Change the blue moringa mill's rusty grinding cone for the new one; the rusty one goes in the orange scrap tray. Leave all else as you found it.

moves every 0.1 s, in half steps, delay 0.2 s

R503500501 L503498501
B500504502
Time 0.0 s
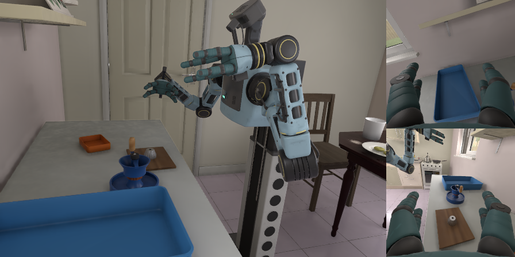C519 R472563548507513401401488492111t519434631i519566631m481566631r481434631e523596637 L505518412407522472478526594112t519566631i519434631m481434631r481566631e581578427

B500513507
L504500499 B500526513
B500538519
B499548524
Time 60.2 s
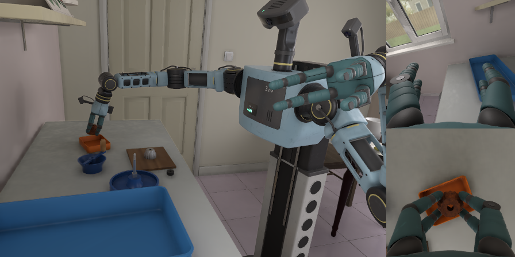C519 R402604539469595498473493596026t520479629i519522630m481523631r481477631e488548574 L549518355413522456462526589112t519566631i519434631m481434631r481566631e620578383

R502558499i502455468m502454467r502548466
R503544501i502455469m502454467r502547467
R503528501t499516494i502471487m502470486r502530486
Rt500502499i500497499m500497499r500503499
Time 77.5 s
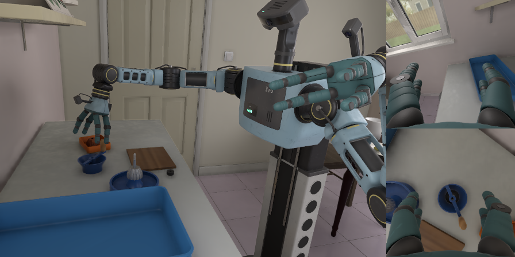C519 R419590483481595474421501561111t518434631i519566631m481566631r481434631e482546553 L549518355413522456462526589112t519566631i519434631m481434631r481566631e620578382

hold
R503500501
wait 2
R503530501
R500564500501498502500
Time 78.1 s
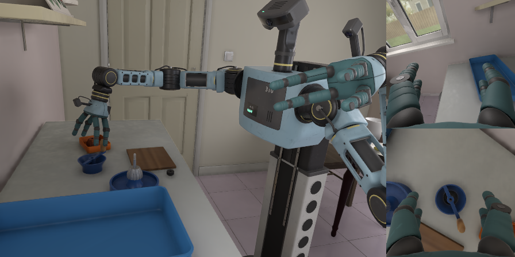C519 R418592483480595474421500561111t518434631i519566631m481566631r481434631e482547553 L549518355413522456462526589112t519566631i519434631m481434631r481566631e620578382

R500588500e503530497
R501592502e503530497
R501578502
R501562504
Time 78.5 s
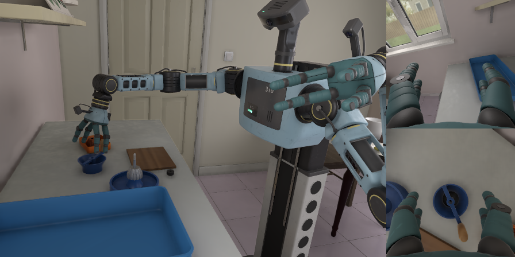C519 R418601483480595475421500561111t518434631i519566631m481566631r481434631e482550553 L549518355413522456462526589112t519566631i519434631m481434631r481566631e620578382

R503552503
R503546501498500501500
R503532501
hold
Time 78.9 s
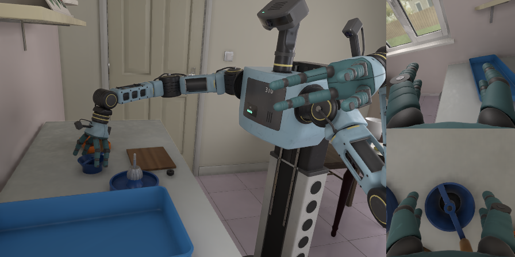C519 R418613483480595475421500561111t518434631i519566631m481566631r481434631e482554553 L549518355413522456462526589112t519566631i519434631m481434631r481566631e620578382

hold
Rt500506499i500494500m500493500r500507500
Rt500512499i500488500m500487500r500513500
Ri500488500m500488500r500512500
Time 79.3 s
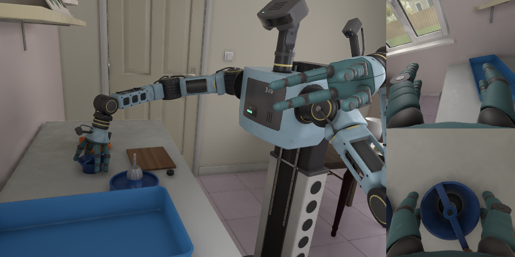C519 R418617483480594474421500561111t518434631i519566631m481566631r481434631e483556552 L549518355413522456462526589112t519566631i519434631m481434631r481566631e620578382

Rt500512500i500489500m500488500r500512500
Rt500513500i500489500m500488500r500512500
Rt500511500i500489500m500489500r500499500
Rt500504501i500491501m500492501r500509501
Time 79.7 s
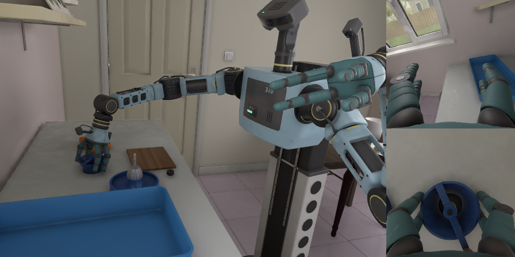C519 R418617483480594474421500561091t518446631i519553631m481553631r481447631e483556552 L549518355413522456462526589112t519566631i519434631m481434631r481566631e620578382

Rt500516500i500471499m500473499r500531499
Rt500530497i500453492m500455491r500551490
Rt500534495i500449488m500452488r500552487
Rt500532495i500449488r500549488
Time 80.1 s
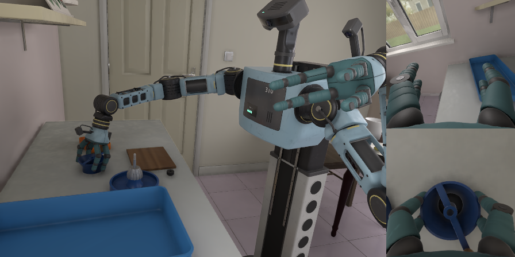C519 R418617483480594474421500561079t518453631i519548631m481546631r481452631e483556552 L549518355413522456462526589112t519566631i519434631m481434631r481566631e620578382

Rt500528496i500452490m500457490r500544490
Rt500524498i500457493m500462493r500538494
Rt500521499i500463496m500467496r500533497
Rt500518500i500467497m500471497r500529498
Rt499517500i500469498m500473498r500527498
Ri500468498m500472498r500529498
R503476501t499521499i500464496m500468496r500534496
R503434501t500523498i500460494m500465495r500536495
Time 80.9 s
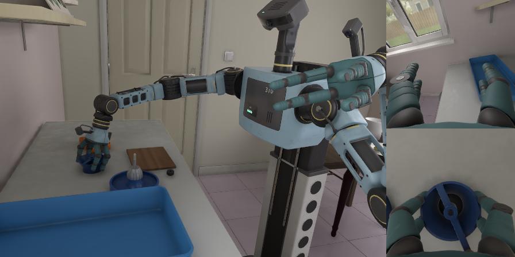C519 R418617483480594474421500561077t519455631i519548631m481544631r481455631e483556552 L549518355413522456462526589112t519566631i519434631m481434631r481566631e620578382

R503396501t500524498m500464495r500537495
R503372501e495448504
R508368499500498500500t500522498i500461495m500466495r500535495e492446497
R519370493502494499500t500521499i500463496m500467496r500534496e495446493
